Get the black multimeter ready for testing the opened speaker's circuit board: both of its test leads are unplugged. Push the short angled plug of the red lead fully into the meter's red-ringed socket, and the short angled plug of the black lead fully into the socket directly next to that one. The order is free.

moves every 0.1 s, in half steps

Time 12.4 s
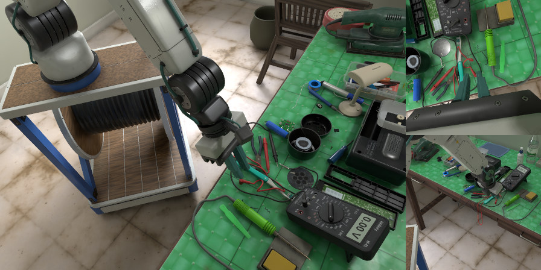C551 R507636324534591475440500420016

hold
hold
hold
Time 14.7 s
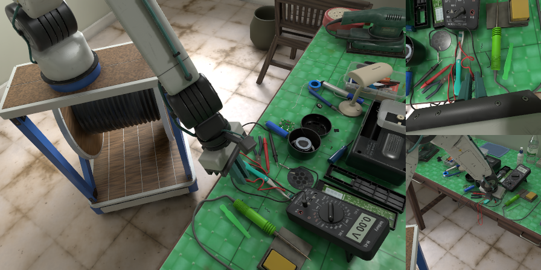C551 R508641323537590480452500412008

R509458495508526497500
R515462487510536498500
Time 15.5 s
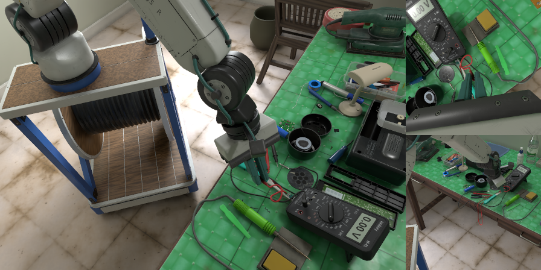C551 R517632316525592468411509456008

R524492478493548492500
R525494476488548488500
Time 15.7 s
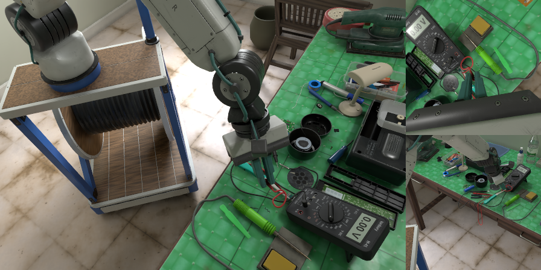C551 R520631314521590462404510472008

R527492477485548486500
R527492475485548481500
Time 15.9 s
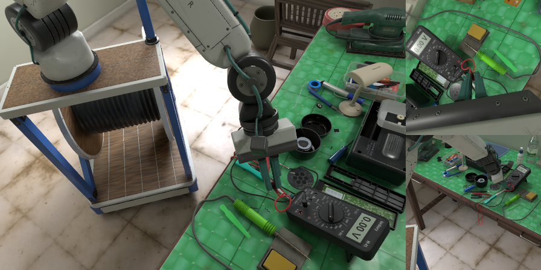C551 R522630311517587453402514490008

R531490473482546478500
R531492473481540475500
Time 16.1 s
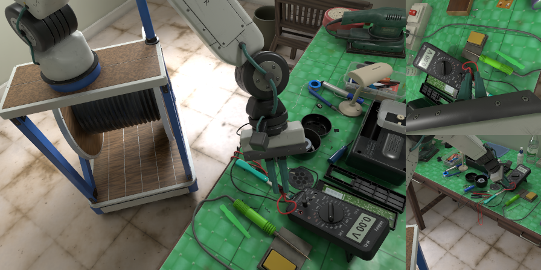C551 R526629308515582444403522506008

R531496477483532476500
R523502480488522483500
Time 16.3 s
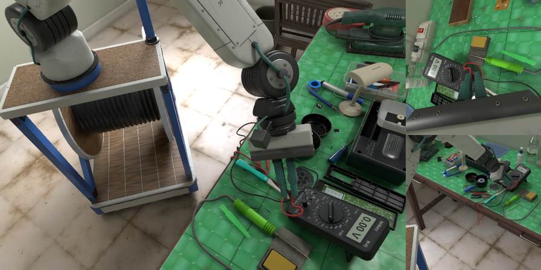C551 R529629305515576437406532516008

R513510486492512489500
R505508494496506494500
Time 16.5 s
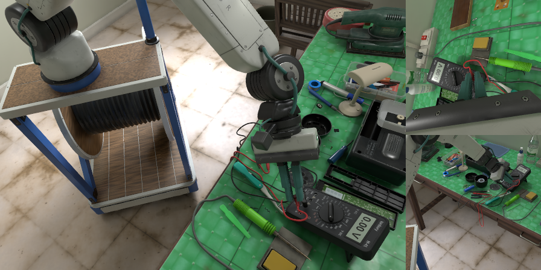C551 R531630303515574434409536520008

hold
hold
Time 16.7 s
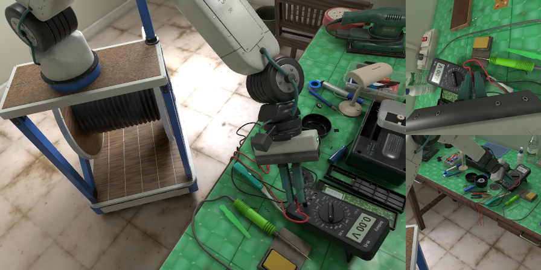C551 R531630303515573434409537521008

hold
hold
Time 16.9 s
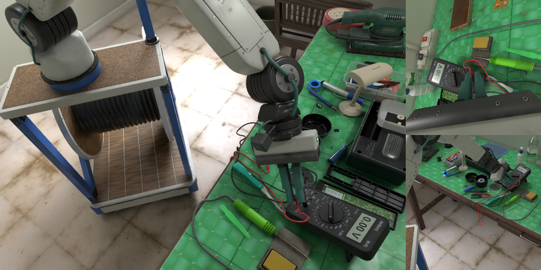C551 R531630303515573434409537521008

hold
hold
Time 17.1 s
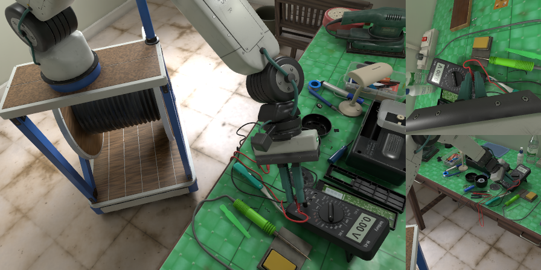C551 R531630303515573434409537521008

hold
hold
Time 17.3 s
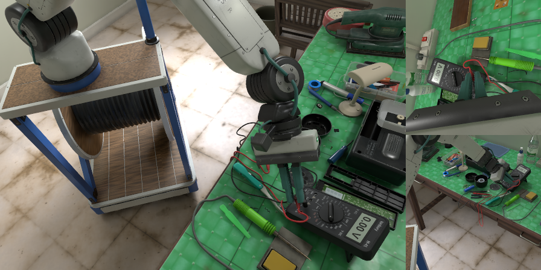C551 R531630303515573434409537521008

hold
hold
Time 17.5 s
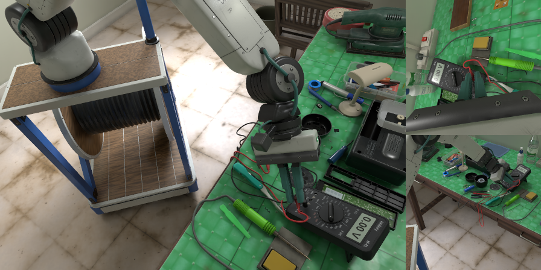C551 R531630303515573434409537521008

hold
R503506499
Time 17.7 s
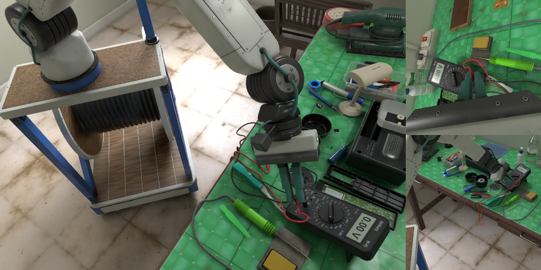C551 R531630303515573434409537521008

R504514495
R505518494502502501500
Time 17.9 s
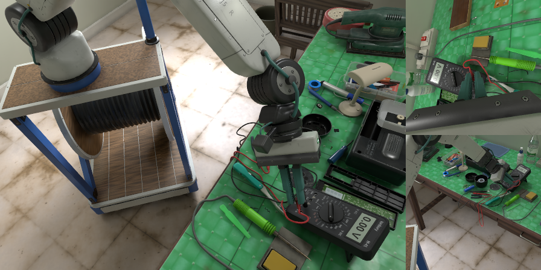C551 R532632303515573434409537521008

R505516494
R503510493
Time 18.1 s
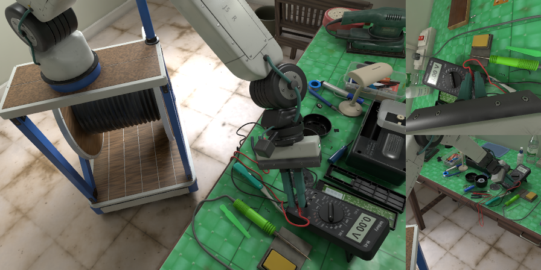C551 R532634302514574434409536522008

R500504491
R499504493
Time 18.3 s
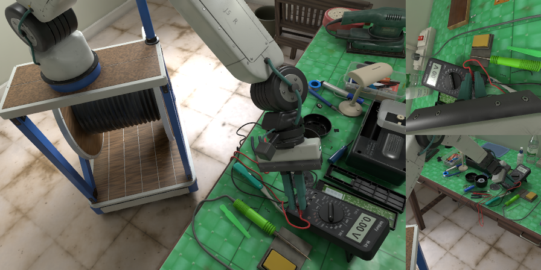C551 R532634301514574434409536522008

R501504494
R500506496
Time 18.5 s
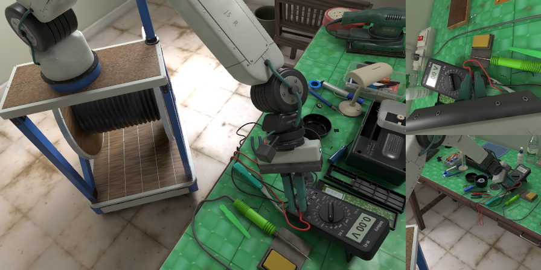C551 R533635300514574434409536522008

R499510497
R501514498
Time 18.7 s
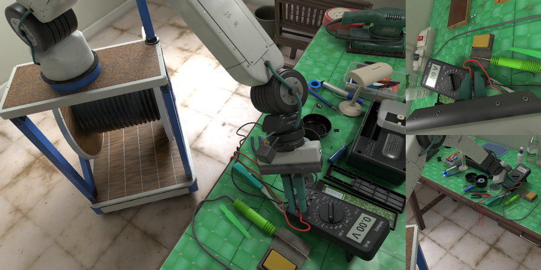C551 R533635300514574434409537522008

R501520498
R501524498
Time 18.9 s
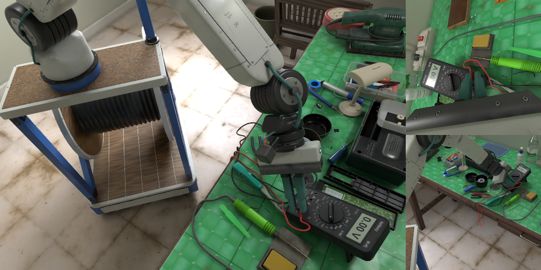C551 R533635300514573433410537521008

R501526498
R499528497
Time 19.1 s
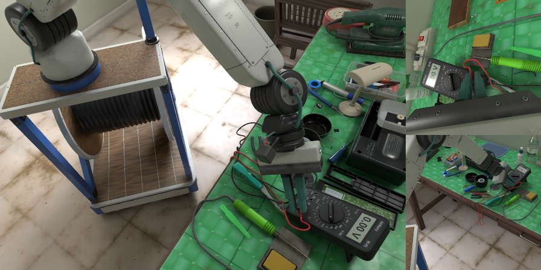C551 R533635300514573433410537521008

R499526497
hold
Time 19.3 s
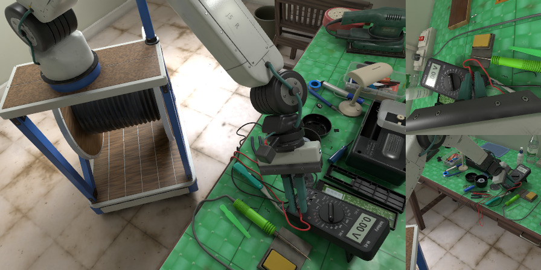C551 R533635300514573433410537521008

hold
R499518497
R500510500
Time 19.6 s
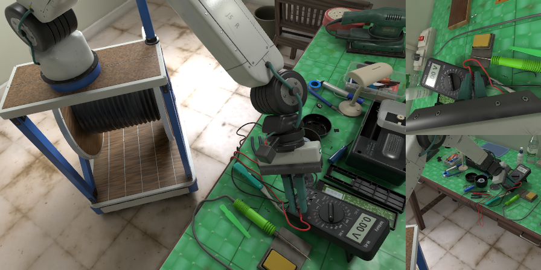C551 R533635300514573433410537521008

R500500500
R499492502502500501500
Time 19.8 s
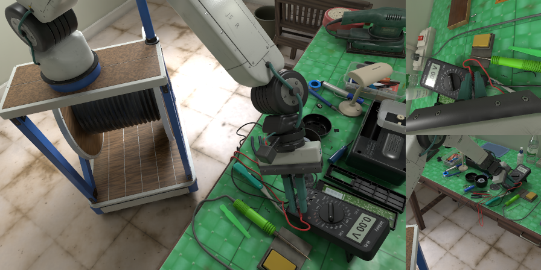C551 R533635300514574434409536521008

hold
R500494500
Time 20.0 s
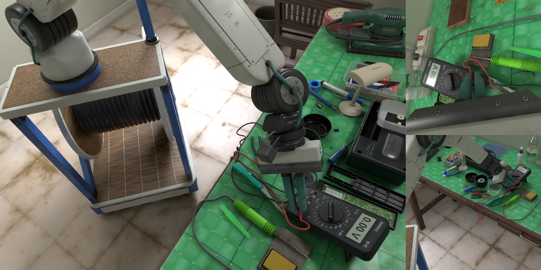C551 R533635301514574434409536522008

R500496500
hold
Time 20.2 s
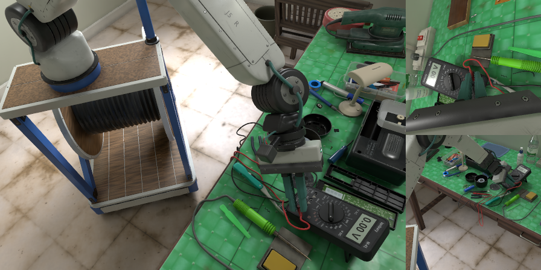C551 R533635301514574434409536522008

hold
R500502500
R501504498500500500510
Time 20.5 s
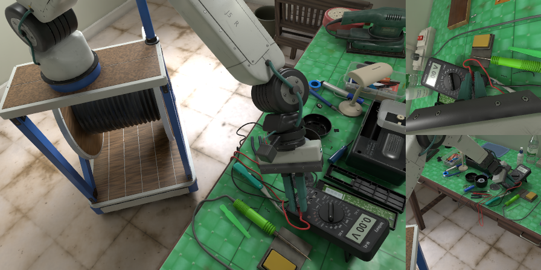C551 R533635301514574434409536522008

R501504498500500500508
hold
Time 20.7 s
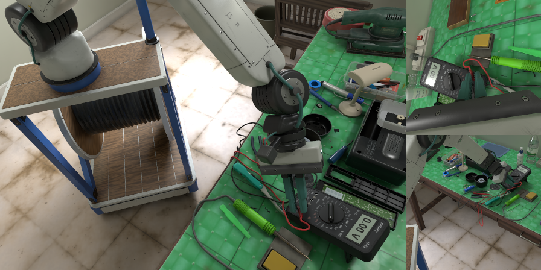C551 R533635300514574434409536522013

hold
R499498502
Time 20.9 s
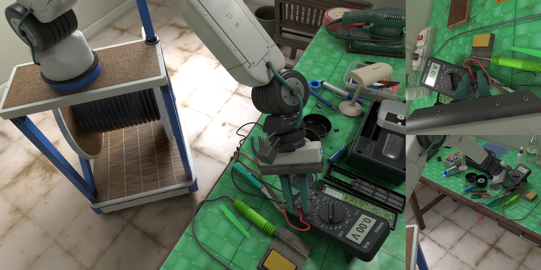C551 R533635300514574434409536522018

R496488505
R492476507500500500511
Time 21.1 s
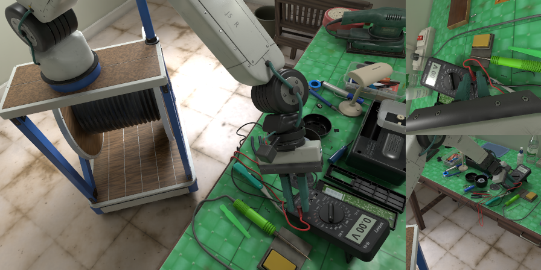C551 R533634301514574434409536522016

R484456515
R476438522500500500536
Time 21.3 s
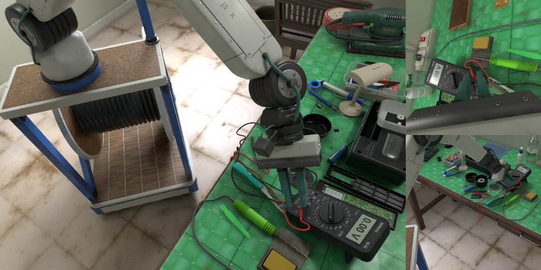C551 R531630302514574434409536522016

R473428525
R473432525500500500540
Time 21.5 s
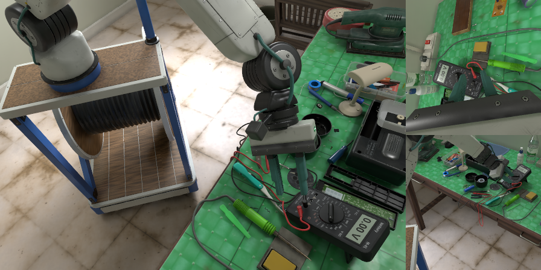C551 R528622305514574434409536521049

R480448519500500500512
R489470510
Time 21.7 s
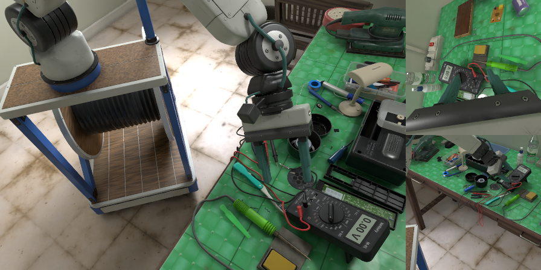C551 R525615307514574434409537521061

R494488504
R497496501
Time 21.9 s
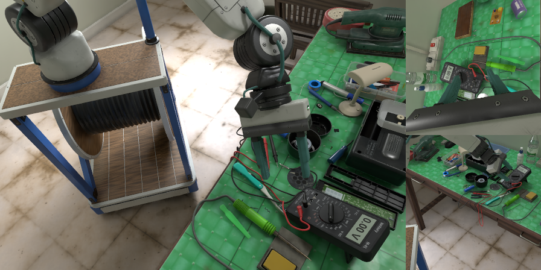C551 R525614308514574434409537521061

hold
hold
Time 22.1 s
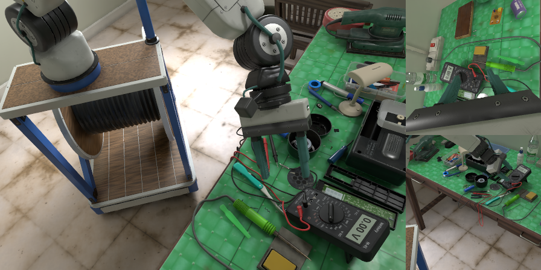C551 R525614308514574434409536521061

hold
hold
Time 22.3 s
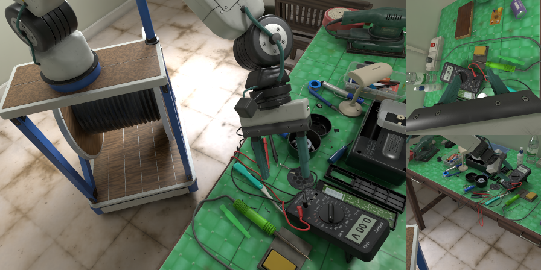C551 R525614308514574434409536521061

hold
hold
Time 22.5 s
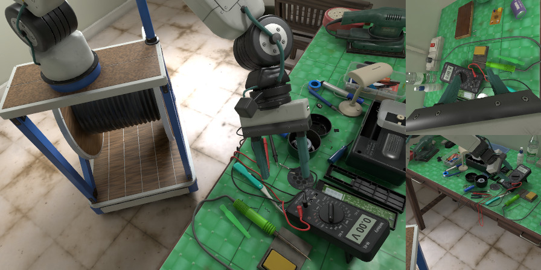C551 R525614308514574434409536521061

hold
hold
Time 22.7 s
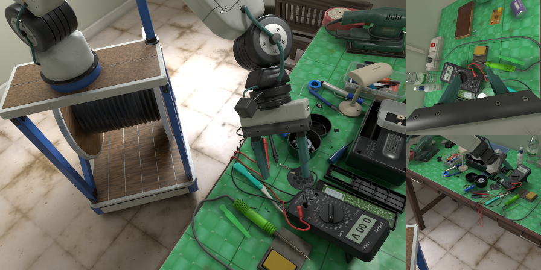C551 R525614308514574434409536521061

done
